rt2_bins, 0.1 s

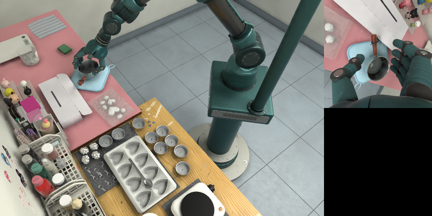R 722 149 142, 53 25 -81, 85 -12 52, 60, tips 0 -40 144, 35 37 147, 12 38 147, -12 38 147, -35 38 147. Camera 253 925 960, 10 -59 -80, -99 -16 0

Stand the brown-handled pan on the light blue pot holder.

0 124 127 140 128 128 128 113 128 130 128 128 128 128 128 128 128 128 128 128 128 128 128
